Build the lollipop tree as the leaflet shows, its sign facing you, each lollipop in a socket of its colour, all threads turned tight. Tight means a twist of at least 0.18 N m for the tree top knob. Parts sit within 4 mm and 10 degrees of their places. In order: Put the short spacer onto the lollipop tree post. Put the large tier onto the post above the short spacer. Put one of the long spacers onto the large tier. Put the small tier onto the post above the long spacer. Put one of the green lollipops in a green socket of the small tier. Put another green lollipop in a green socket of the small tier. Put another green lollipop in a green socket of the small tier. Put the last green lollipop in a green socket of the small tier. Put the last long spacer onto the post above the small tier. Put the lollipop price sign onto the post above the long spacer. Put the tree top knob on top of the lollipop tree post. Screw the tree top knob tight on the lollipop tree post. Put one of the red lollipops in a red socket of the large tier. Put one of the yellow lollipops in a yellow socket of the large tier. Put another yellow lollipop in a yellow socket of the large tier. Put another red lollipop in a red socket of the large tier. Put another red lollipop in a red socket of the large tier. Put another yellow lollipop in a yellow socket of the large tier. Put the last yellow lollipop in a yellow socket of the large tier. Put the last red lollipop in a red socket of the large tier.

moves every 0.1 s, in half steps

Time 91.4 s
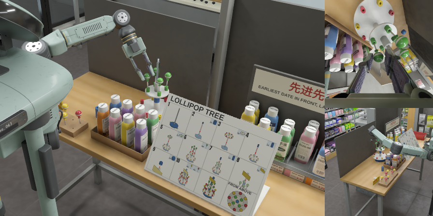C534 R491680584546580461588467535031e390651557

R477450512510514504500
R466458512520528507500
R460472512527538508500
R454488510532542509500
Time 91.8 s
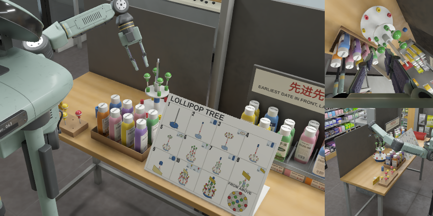C534 R484671586535587465594468514031e393645556

R449500508535544507500
R446512505536544505500
R445522503536542503500
R441532502537542500500
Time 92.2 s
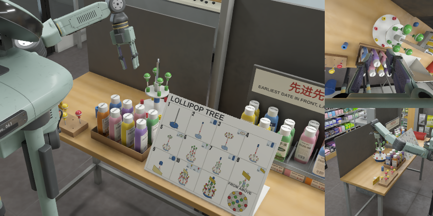C534 R472674587523595481593473474038e385642553

R440538501536540498500
R437542499537540496500
R441544498536538492500
R445546498534536488500
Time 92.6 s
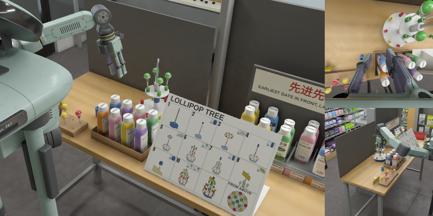C534 R459682587524597502579482442038e367647547

R449548497533536487500
R452550493532538483500
R456552492527538482500
R456556492527538481500
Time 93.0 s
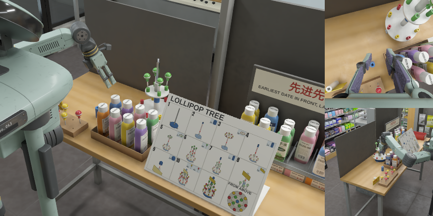C534 R449693586538591516557491419038e348663537

R455562490523538478500
R459562489521536478500
R462558487518532480500
R471550488512526482500
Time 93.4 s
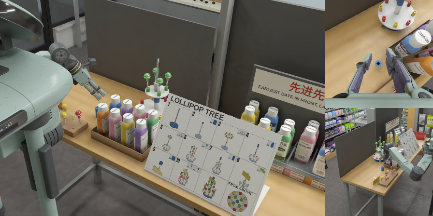C534 R439706584557580518533498405038e335688523

R483546494506516489500
R493540499503506497500
R498522501
hold
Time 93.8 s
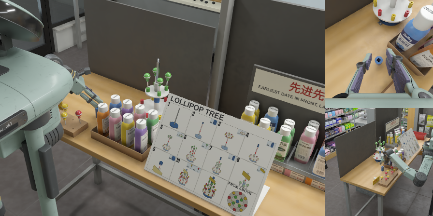C534 R437714583562577517526500403038e334697518

hold
R500512500
R500524500
R500530500
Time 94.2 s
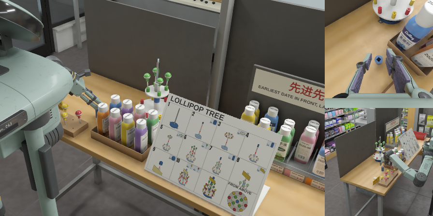C534 R437717583562577517526500403038e334699517

R500534500499500498500
R500532500
R498528501500500500479
hold
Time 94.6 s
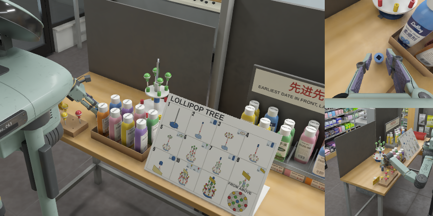C534 R437724583562576516526500403038e334703515

hold
hold
hold
hold
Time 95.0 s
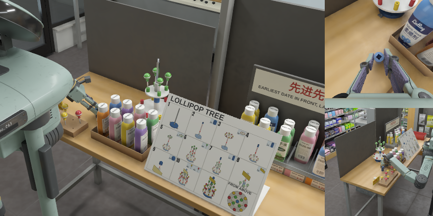C534 R437724583562576516526500403025e334703515

hold
hold
R502480499
R506454500500500500490
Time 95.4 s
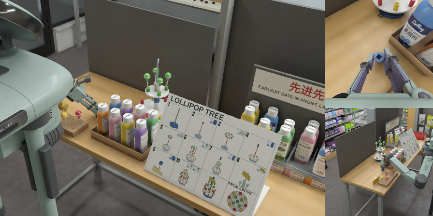C534 R437723583562576517526500403024e334702516

R520430503500502500500
R535414505
R543406506497502499500
R550400506499504498500
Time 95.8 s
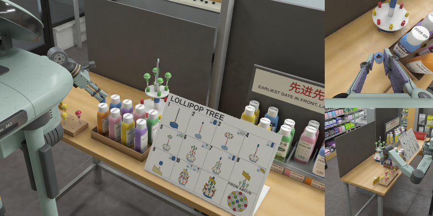C534 R444705584562577515524499403024e337690525

R552402507500504500500
R553404504500504500500
R557406503500506500500
R559408502502506499500
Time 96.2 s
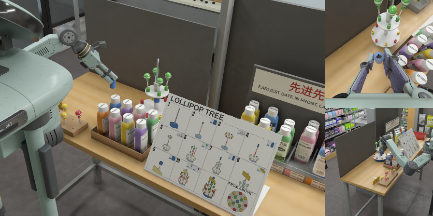C534 R455683585562577512521499402024e346675537

R562408499502506499500
R564408498502506499500
R565412500
R567410501499504498500
